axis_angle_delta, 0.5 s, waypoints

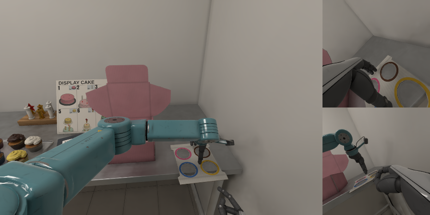R 470 100 847, 8 96 -26, 97 -1 24, 0, tips 33 78 95, 29 110 121, 5 40 64. L 624 244 892, 1 1 -100, -76 -65 -2, 90, tips 15 6 124, 21 -99 125, 4 -99 125. Base. Head 39 28. Camera 149 58 1366, 69 56 -47, 63 -77 0

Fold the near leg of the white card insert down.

right position: -0.2 4.3 0.3; rotation: -0.51 -0.83 -0.22 0.1; thumb: 0.0 0.0 0.0; index: 0.0 0.0 0.0; middle: 0.0 0.0 0.0
left position: 0.0 0.0 -3.7; gripper: 8.9; thumb: 0.0 0.0 0.0; index: 0.0 0.0 0.0
base: 0.0 0.0 0.0
